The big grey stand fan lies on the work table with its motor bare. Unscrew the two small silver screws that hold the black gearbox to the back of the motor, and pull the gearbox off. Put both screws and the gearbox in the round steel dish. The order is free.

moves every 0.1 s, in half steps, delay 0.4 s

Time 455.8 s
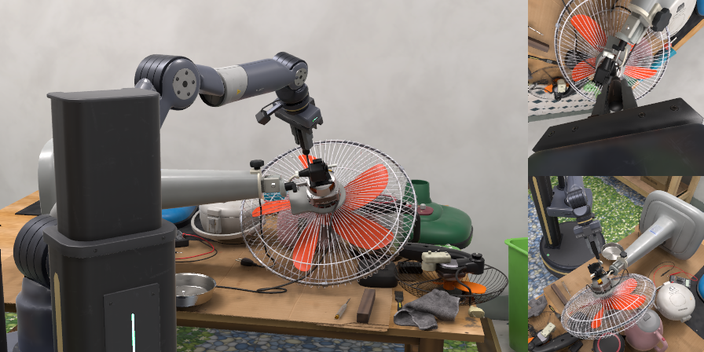C512 R520577692520579558444460573021e452532595

R498500500524596571500
R498500498524596569500
R498498498524594569500
R496496500524596569500
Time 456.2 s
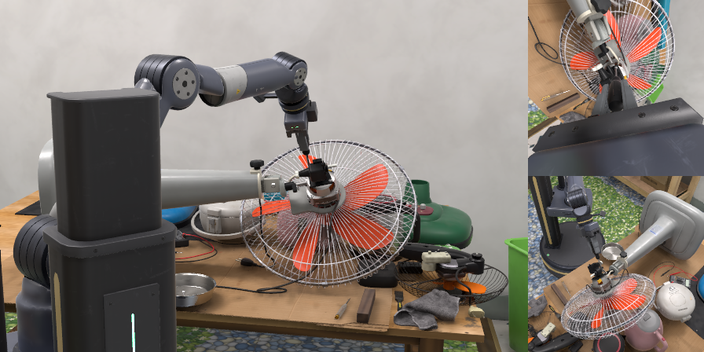C512 R520577692520580557529440574021e453532596

R498498500524596571500
R498498498522594569500
R498498498520588563500
R496498500513556540500
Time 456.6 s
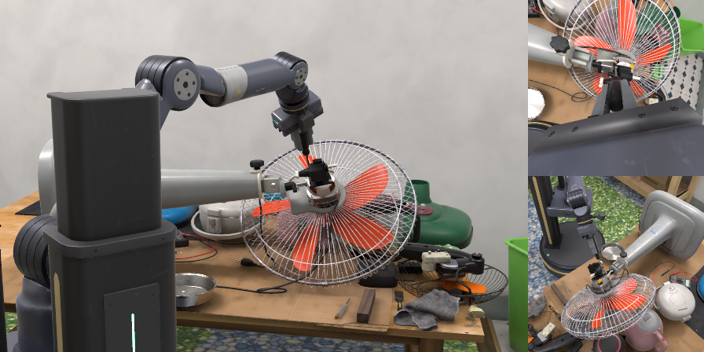C512 R520577692519580557592465519021e453532596

R498498500506520514500
hold
R498498498500500500500
R498500498
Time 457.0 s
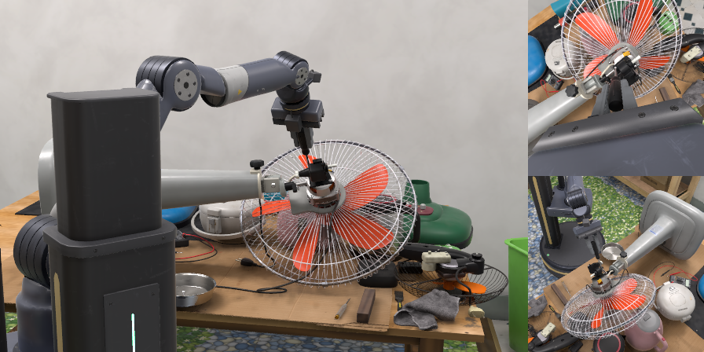C512 R520577692518580557588512455021e453532596

R498504500
R500508504498494496500
R500506504491460472500
R500508504482424445500
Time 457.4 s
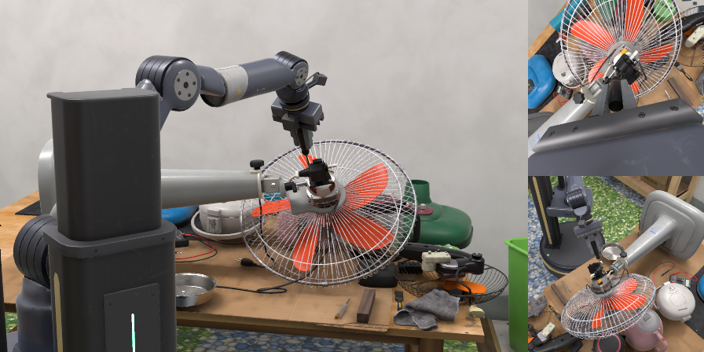C512 R520577692518580557586515452021e453532596

R500508502478408433500
R500508504478404429500
R500506504476404429500
R500506504476406431500
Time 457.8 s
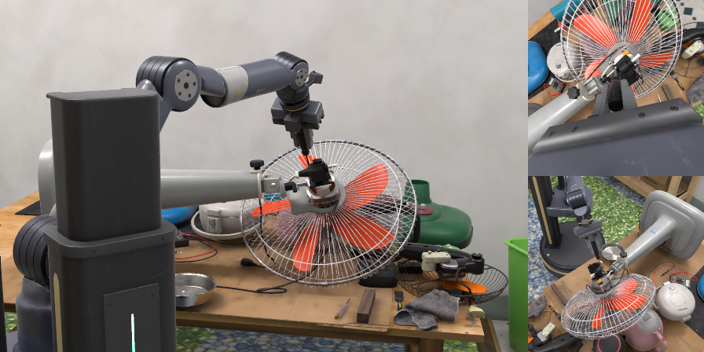C512 R520577692519580557597494477021e453532596

R500506504476404431500
R500506504476404431500
R500506504476402429500
R498508504476404431500
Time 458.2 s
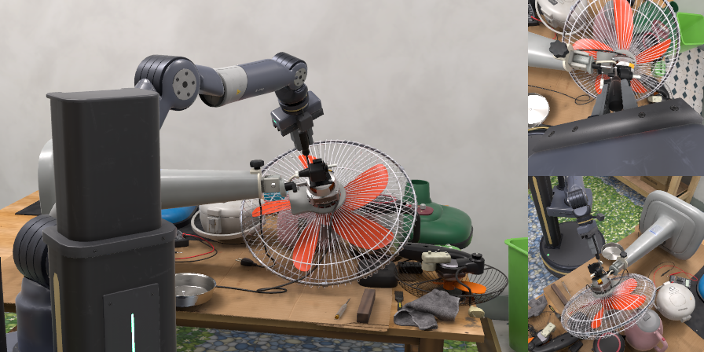C512 R520577692520579558572448547021e452532596

R498508504474402429500
R498508504474402429500
R498508504476404431500
R498508504476404431500
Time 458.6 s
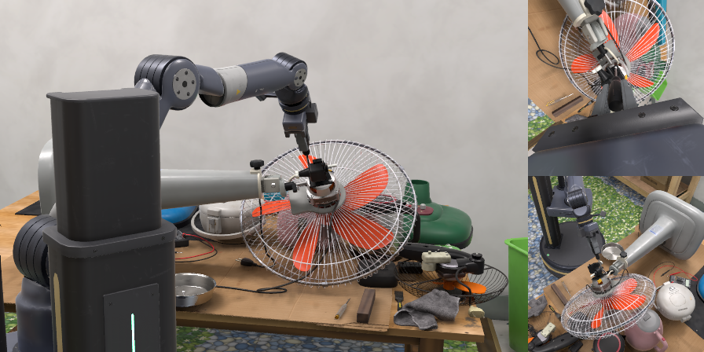C512 R521577692520579558493442581021e452532595

R498508504474406431500
R498508504474404429500
R500508502474402429500
R500508502476402429500
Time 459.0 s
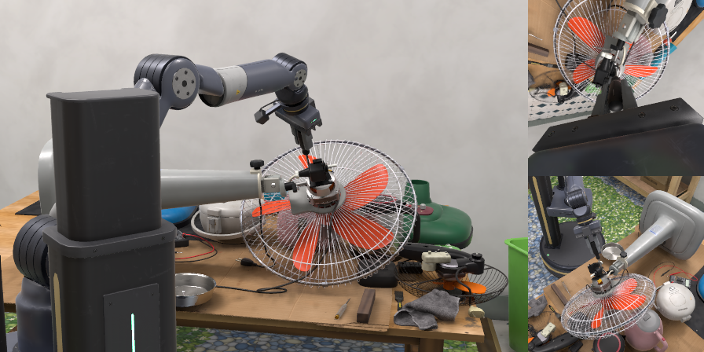C512 R520577692520578559419479555021e452531595

R500508502476404429500
R498508504476406429500
R498508504476404429500
R500508502476402429500
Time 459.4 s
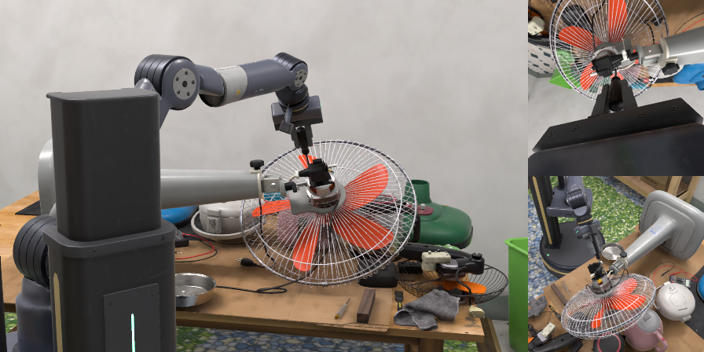C512 R520577692518578559406532486021e453532595

R500508502476404429500
R500508502476406429500
R500508504476404429500
R500508504478412435500
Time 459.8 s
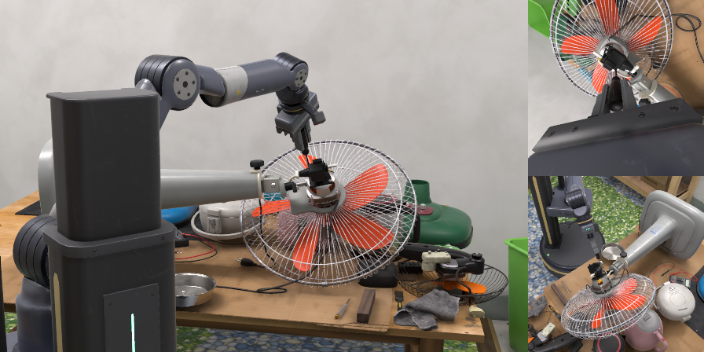C512 R520577692518579559465561429021e453532595

R500508504487444460500
R500508504495480484500
hold
hold
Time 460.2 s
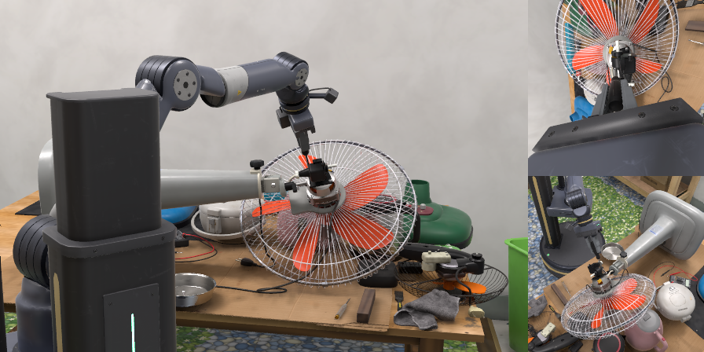C512 R520577692518579558547545424021e453532596

R500502500
R500498498502506506500
R500496498509538528500
R498496500518574555500
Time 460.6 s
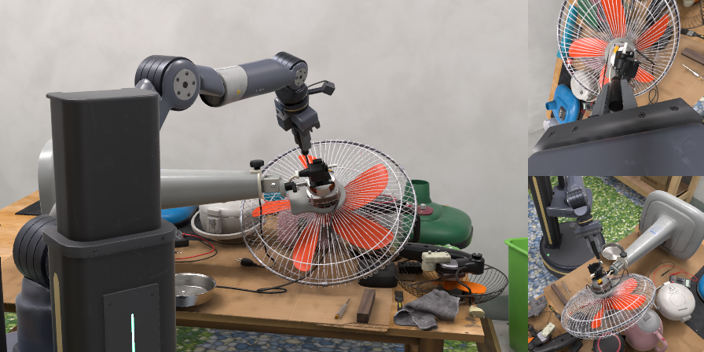C512 R520577692518579558557540428021e453532596

R498496500522592567500
R500496500522594569500
R500496500522596569500
R498498498522594567500
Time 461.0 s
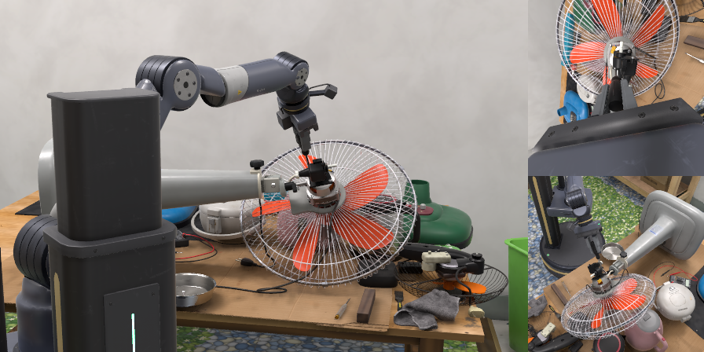C512 R520577692518579558525554419021e453532595

R498498498524594569500
R500498498524596571500
R500498498524596571500
R500498498522594569500
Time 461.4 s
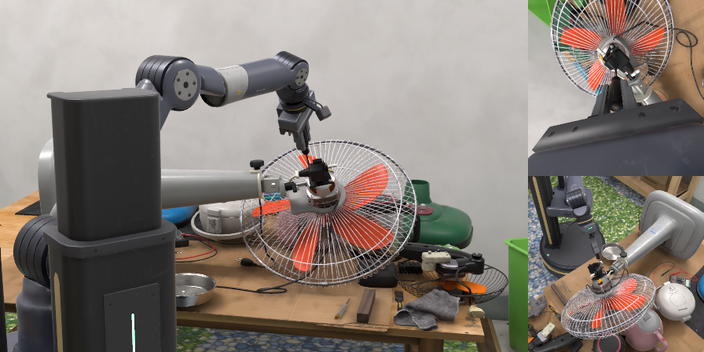C512 R520577692519579558442557442021e453532595

R498498498522594569500
R498498500522594569500
R498498500524596569500
R500500498524594569500
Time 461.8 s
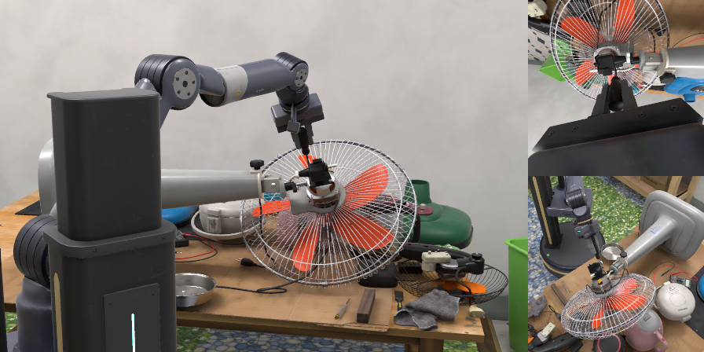C512 R520577692519579559402517509021e452532595

R498498498524594569500
R498498498522596569500
R498498498522594569500
R498500498524594569500
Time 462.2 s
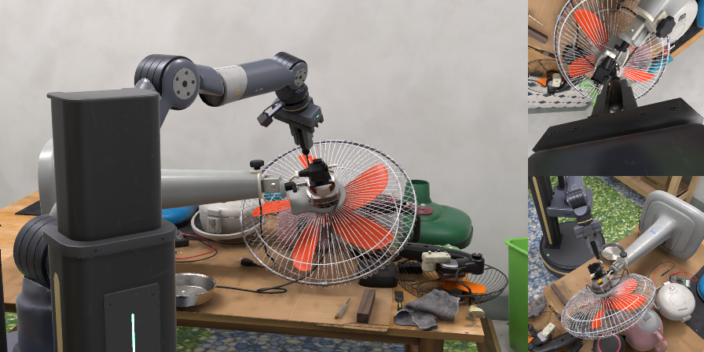C512 R520577692520579558436465568021e452531595

R498498498524594569500
R498498498524594569500
R498498498522592567500
R498498498522594569500
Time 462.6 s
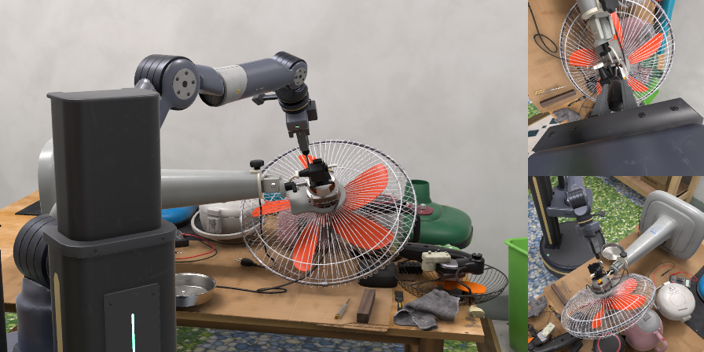C512 R520577692520579558519439577021e452532595

R498498500522594569500
R498500500524596569500
R498500500524596569500
R496498500522590565500
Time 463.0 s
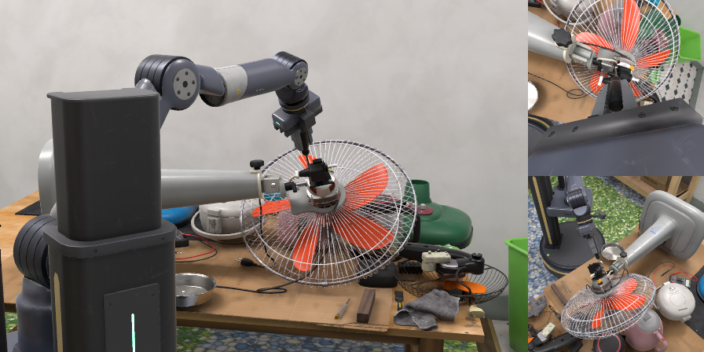C512 R520577691519580557587459528021e453532595

R498496498513554540500
R498496498504518514500
hold
R498500500
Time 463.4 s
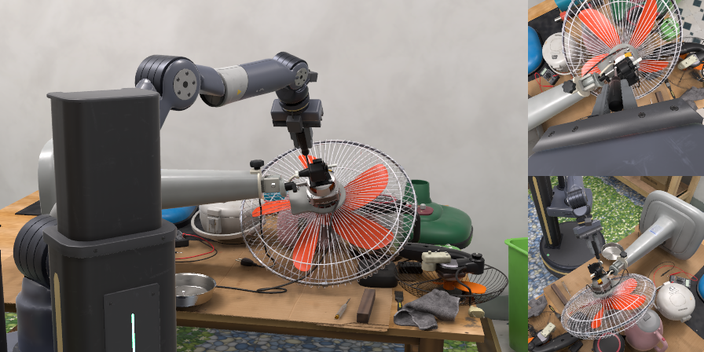C512 R520577692518580558591509459021e453532595

hold
hold
R500502502
R500506504498494494500
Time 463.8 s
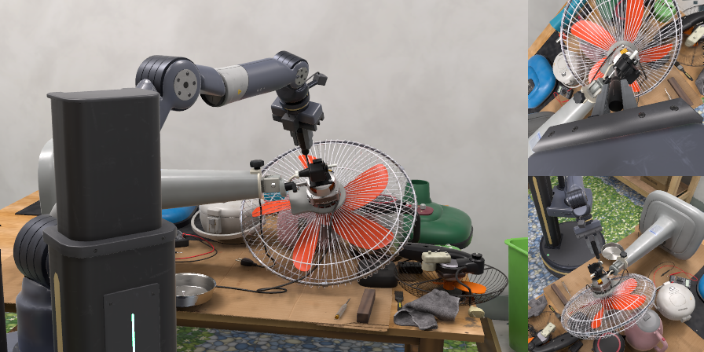C512 R520577692518580557586515452021e453532596

R500508504491462472500
R500508502484426445500
R502508502478408433500
R502506504476404429500
R500506504476404431500
